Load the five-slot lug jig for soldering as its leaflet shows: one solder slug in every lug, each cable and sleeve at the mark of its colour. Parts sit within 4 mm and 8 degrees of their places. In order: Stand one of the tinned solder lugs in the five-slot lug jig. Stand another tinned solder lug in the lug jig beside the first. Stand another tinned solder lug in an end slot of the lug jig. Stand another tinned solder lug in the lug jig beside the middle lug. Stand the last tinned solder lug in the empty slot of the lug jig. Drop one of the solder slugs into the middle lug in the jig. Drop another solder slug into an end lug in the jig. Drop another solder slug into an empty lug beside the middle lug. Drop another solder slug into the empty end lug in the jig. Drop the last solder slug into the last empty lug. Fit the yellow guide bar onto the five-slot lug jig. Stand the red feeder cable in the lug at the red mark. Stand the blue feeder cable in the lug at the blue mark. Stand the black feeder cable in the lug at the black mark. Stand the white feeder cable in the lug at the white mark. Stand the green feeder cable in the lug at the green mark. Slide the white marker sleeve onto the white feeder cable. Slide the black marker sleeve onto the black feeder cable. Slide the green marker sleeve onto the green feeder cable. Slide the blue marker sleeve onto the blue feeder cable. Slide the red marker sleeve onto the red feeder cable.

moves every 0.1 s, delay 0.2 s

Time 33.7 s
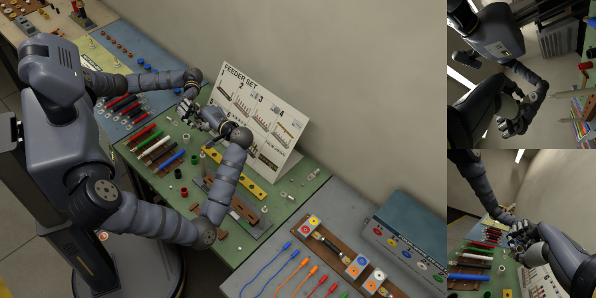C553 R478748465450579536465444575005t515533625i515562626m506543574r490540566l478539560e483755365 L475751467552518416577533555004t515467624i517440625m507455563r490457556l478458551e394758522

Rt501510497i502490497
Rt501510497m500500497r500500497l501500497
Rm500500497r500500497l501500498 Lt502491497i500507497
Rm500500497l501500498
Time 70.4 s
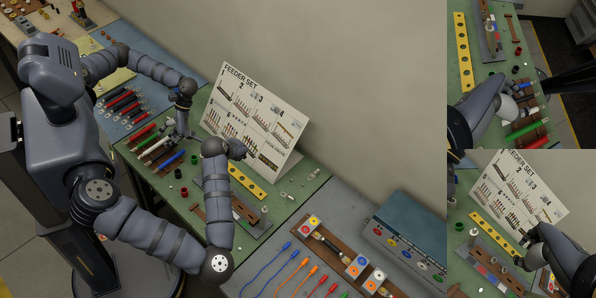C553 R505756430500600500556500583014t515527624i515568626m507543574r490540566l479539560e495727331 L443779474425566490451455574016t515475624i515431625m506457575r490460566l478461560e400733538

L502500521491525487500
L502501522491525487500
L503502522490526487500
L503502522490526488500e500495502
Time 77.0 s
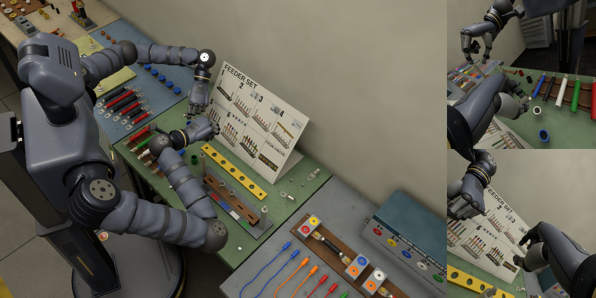C553 R484748456566569531551429549014t515527624i515568626m507543574r490540566l479539560e487750366 L472766488466592479484516597004t515466624i516440625m507455563r490457556l478459551e411730535

R476511519509507486500e462532520 L523487476499485506500
R491513518505504490500e472521510 L518490481499489504500
R503511514502501495500e485512502 L514493486499493503500
R507507508 L509496491499496502500
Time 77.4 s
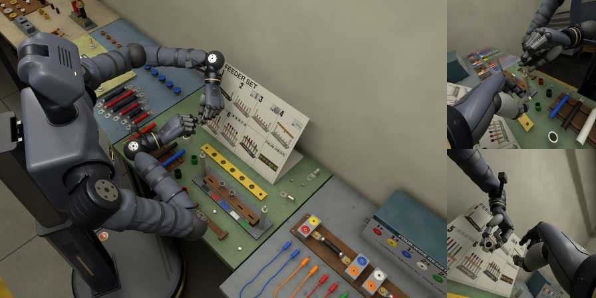C553 R474751463580550532540415534014t515527624i515568626m507543574r490540566l479539560e472763375 L482760478463588470462515591004t515466624i516440625m507455563r490457556l478459551e418730532

R504503503
R501501501 L500500500500499500500
hold
L499500500
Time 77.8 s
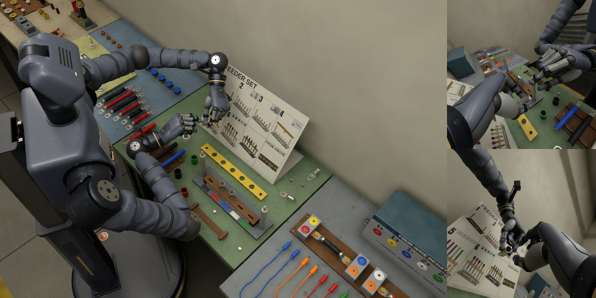C553 R475753466582548532538413533014t515527624i515568626m507543574r490540566l479539560e471765375 L485759474462586467456515589004t515466624i516440625m507455563r490457556l478459551e419730531

R503500501498499501500
R507501505495497502500
R509503508494496502500
R510505510494496502500
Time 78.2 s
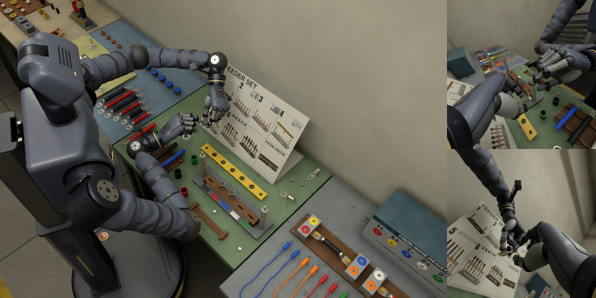C553 R476753467581549532538415536014t515527624i515568626m507543574r490540566l479539560e472764375 L485759475462586467456515589004t515466624i516440625m507455563r490457556l478459551e419730532

R509506509496498501500
R508506508497499501500
R505505506
R504504504
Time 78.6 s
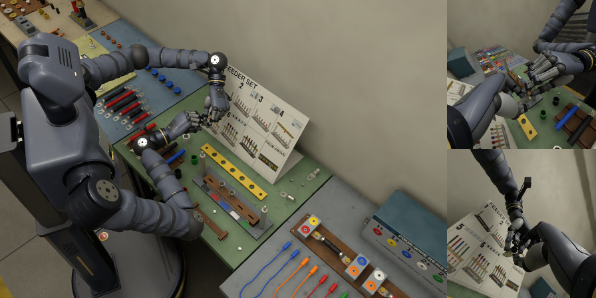C553 R480756471578554532538418544014t515527624i515568626m507543574r490540566l479539560e474763375 L485759475462586467456515589004t515466624i516440625m507455563r490457556l478459551e419730532

R502503503
hold
R500500500
hold
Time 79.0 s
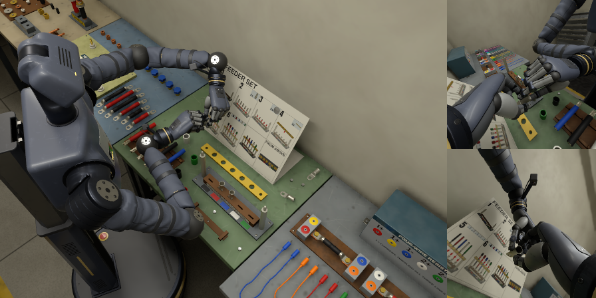C553 R482758473578554531538419545014t515527624i515568626m507543574r490540566l479539560e473762376 L485759475462586467456515589004t515466624i516440625m507455563r490457556l478459551e419730532

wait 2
Rt500503501i501494500
Rt500504501
Rt500505500i501494500
Rt500506500i501494500
Rt500506500i500494500
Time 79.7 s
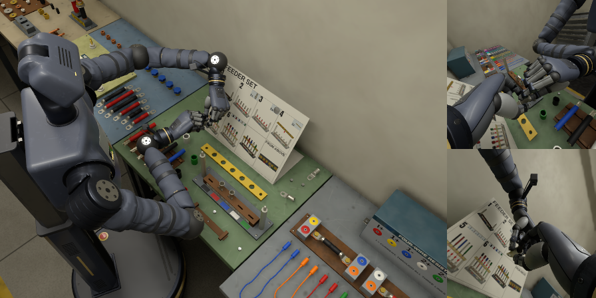C553 R482758473578554531538419544007t515530625i516562626m507543574r490540566l479539560e473762376 L485759475462586467456515589004t515466624i516440625m507455563r490457556l478459551e419730532

Rt500501500
Rt500505498i500495498r500500499l500500499
Rt501510496i502491496m500500497r500500497l500500497
Rt501511496
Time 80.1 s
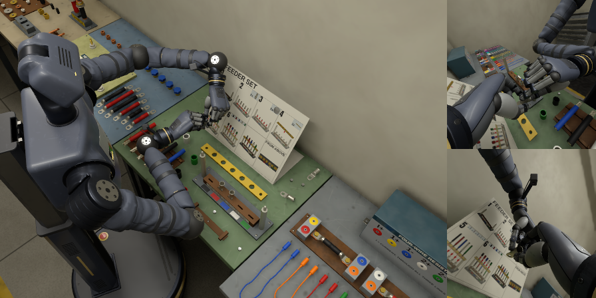C553 R482758473578554531538419544005t515531625i515559626m507543574r490540566l479539560e473762376 L485759475462586467456515589004t515466624i516440625m507455563r490457556l478459551e419730532

Rt501511497i502490497m500500497r500500497l501500497
Rm500500497r500500497l501501498
Ri501489497m500500497r500500497l501501498
Rt501511497m500500497r500500497l500500498
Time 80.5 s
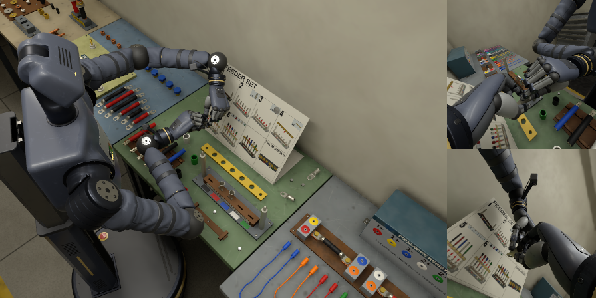C553 R482758473578554531538419544003t515533624i516559626m507543571r490540563l479539556e474762375 L485759475462586467456515589004t515466624i516440625m507455563r490457556l478459551e419730532

Rm500500497r500500497l500500498 Lt501492498i501507498
Rm500500497l500500498 Lt500497499i500502499
Rm500500497r500501498l500501498 Lt500501500i500499500
Lt500502500i500498500
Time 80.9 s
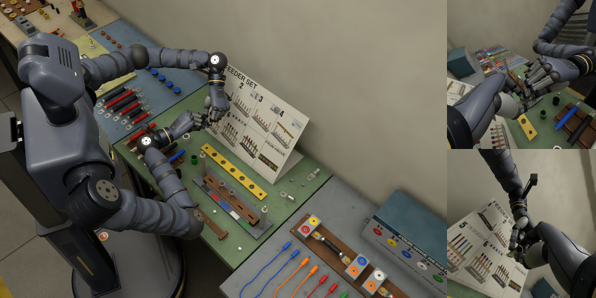C553 R482758473578554531538419544003t515533624i516558626m507543567r491540559l479540553e473762376 L485759475462586467456515589004t515467625i516440625m507455563r490457556l478459551e419730532

Rm500501498r499501498l500501499 Lt500503500i500497500
Lt500504500i499496500
Lt500507500i499493500m500502503r500502504l500500503
Rm500501499r500502499l500501499 Lm500502505l500501503
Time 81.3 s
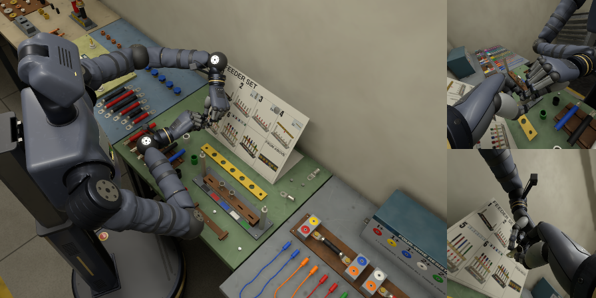C553 R482758473578554531538419545003t515533624i516558626m507544564r490541557l479541552e473762376 L485759475462586467456515589009t515470625i516437625m507455563r490457556l478459551e419730532

Lm500501508r500502507l501502506
Lr500500504l500501503
R499500499 L501499501m500500504r500500504l500500503
R492502496 L508498504l500500502
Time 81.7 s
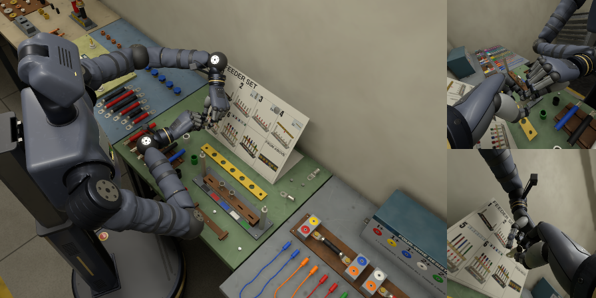C553 R482758473578554531538419544004t515533624i516558626m507545563r490543556l478542551e473762376 L485759475462586467456515589017t515476625i515430625m507457571r490459562l478460556e419730532

R487502490500500501500e498502497 L515497507501499500500m499500502r500500502
R493496479497499507500 L516500507504497498500r500500502
R504488469493498515500 L513505505509493496500m500499502l501500501
R512485461490498521500 L507513499516488495500r500501501
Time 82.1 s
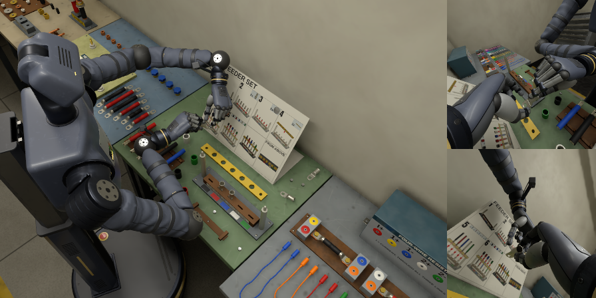C553 R478758468575558531541421546004t515533624i516558626m507545563r490543556l478542551e473763373 L490759477464588468454514588017t515476625i515430625m506457573r490459565l478460558e422729530

R516485458488498524500e515490473 L500519496521485493500e485491512
R517491460488498525500e515488473 L496521494523483492500l500501501
R517500464488497525500e511490473 L496521494523482491500
R515512470489497524500e506494473 L496523493523483489500
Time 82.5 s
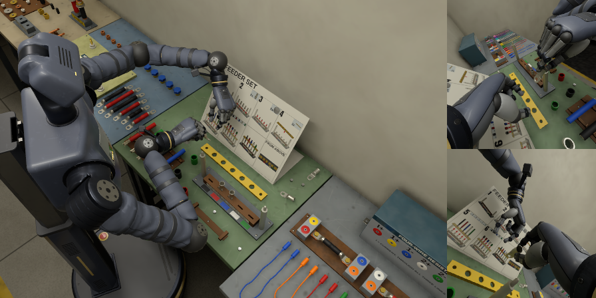C553 R483753453554581523560444557004t515533624i516558626m507545563r490543556l478542551e479760361 L492765477475596485440497580018t515476625i515430625m507456574r490460566l479460559e417726534

R513522476490498522500 L495526492522484488500
R510534483490498521500 L494529492520487485500
R507542489490498520500 L493532492517492482500
R505542495493498517500 L493533492513497481500
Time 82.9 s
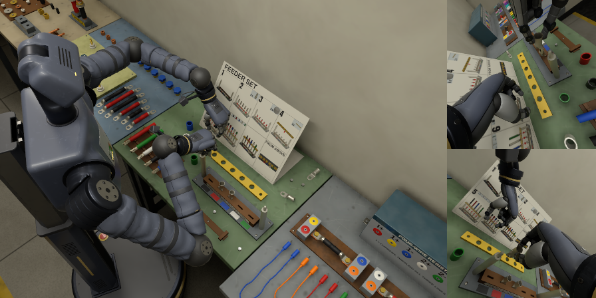C553 R488760440522597510571477566004t515533624i516558626m507545563r490543556l478542551e480758350 L490776475491599513421485560018t515476625i515430625m507456574r490460566l478461560e415727535

R503536498495499512500 L494531494510500483500
R501527499 L495525495507501487500
R500519500499500501500 L496518496505501491500
R500510500 L498509498
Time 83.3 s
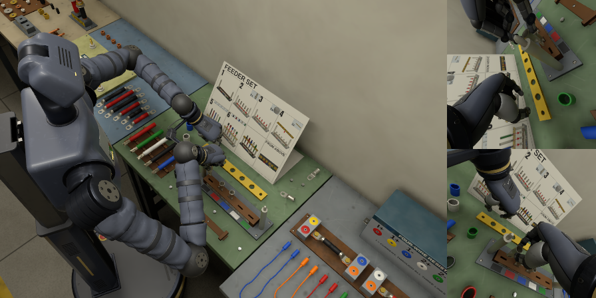C553 R489777438500600500573500569004t515533624i516558626m507545563r490543556l478542551e476761345 L488789472515594531416495554018t515476625i515430625m507456574r490460566l478461560e410737533

R500503500500500500500
hold
R500500500
L500500500
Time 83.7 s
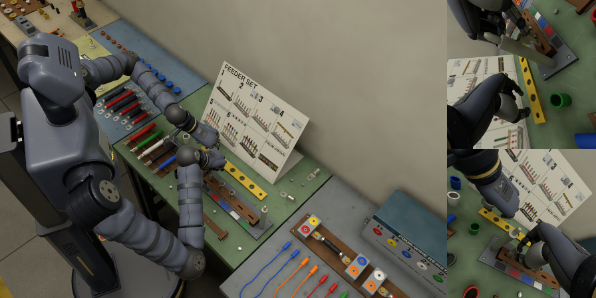C553 R489781438500600500572500569004t515533624i516558626m507545563r490543556l478542551e475761345 L488793472520592533416498555018t515476625i515430625m507456574r490460566l478461560e408739532

hold
R500500499501500500500
R501502498503500499500
R501503498504500498500
R501503498503500499500
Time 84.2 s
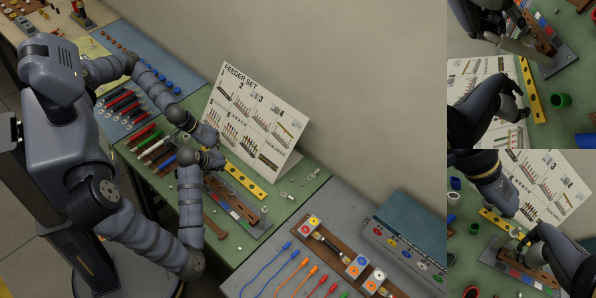C553 R489782437501600502572498569004t515533624i516558626m507545563r490543556l478542551e475762343 L488793472520592533416498555018t515476625i515430625m507456574r490460566l478461560e409739532

R501503499
R501501500501500500500
R500500500
hold
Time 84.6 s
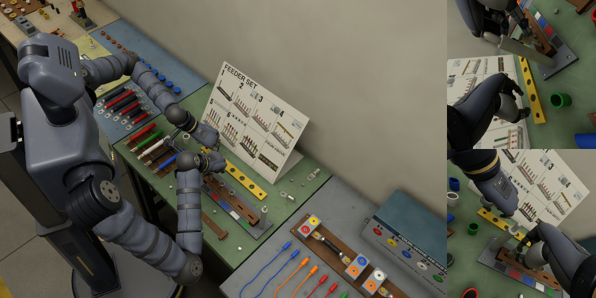C553 R490783437502600505572496569004t515533624i516558626m507545563r490543556l478542551e473762341 L488793472520592533416498555018t515476625i515430625m507456574r490460566l478461560e409739532

hold
R500500500
R500501501
R500502501
R500503500
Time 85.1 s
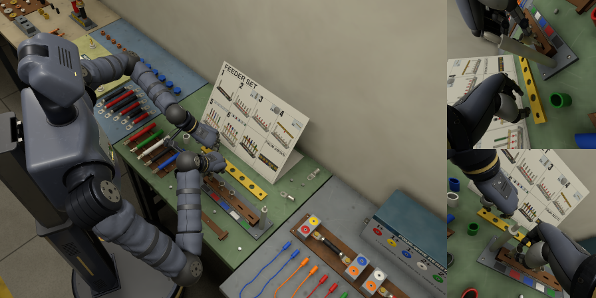C553 R490783437502600505572495569004t515533624i516558626m507545563r490543556l478542551e473762341 L488793472520592533416498555018t515476625i515430625m507456574r490460566l478461560e409739532

R500504499
R499505499
R499504500
Re502498500
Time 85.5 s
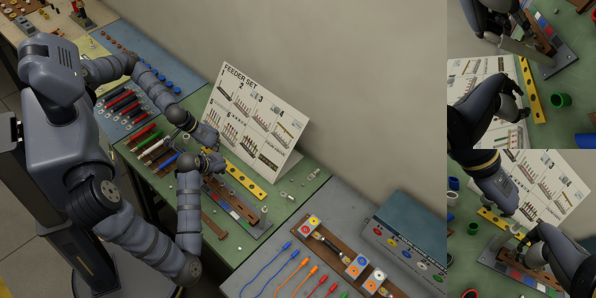C553 R490785437502600505572495569004t515533624i516558626m507545563r490543556l478542551e473762340 L488793472520592533416498555018t515476625i515430625m507456574r490460566l478461560e409739532

hold
hold
R500503500
R500506500
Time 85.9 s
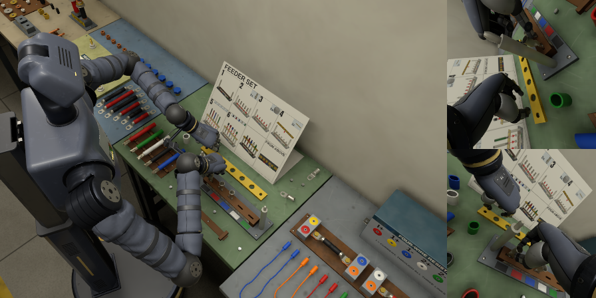C553 R490785437502600505572495569004t515533624i516558626m507545563r490543556l478542551e473762340 L488793472520592533416498555018t515476625i515430625m507456574r490460566l478461560e409739532

R500509500
R500509500
R500508500
R500505500
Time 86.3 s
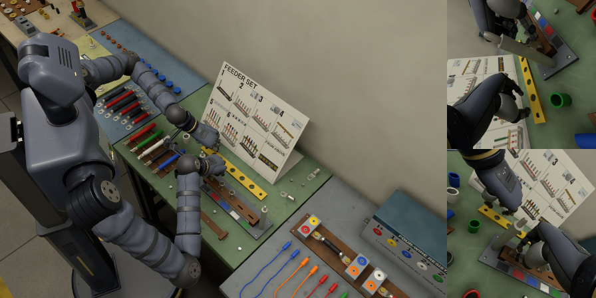C553 R490788437502600505572495569004t515533624i516558626m507545563r490543556l478542551e472763339 L488793472520592533416498555018t515476625i515430625m507456574r490460566l478461560e409739532

hold
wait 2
Rt501506499i501494498
Rt500501500i500499500
Rt500499500i500502500
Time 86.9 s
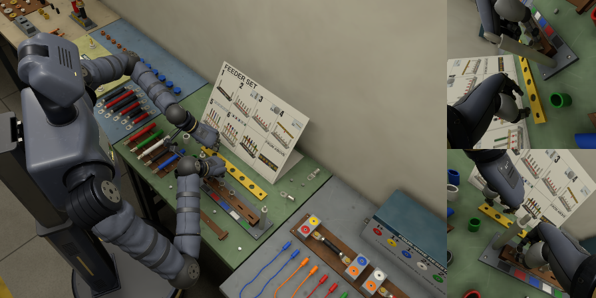C553 R490790437502600505572495569004t515533624i516558626m507545563r490543556l478542551e471763339 L488793472520592533416498555018t515476625i515430625m507456574r490460566l478461560e409739532

Rt500498500i500503500
R500501500t500496500i499504500
Rt500493500i499508500m500500502r500499502l500499501
Rt500496500i499506500m500498506r500497503l501497503
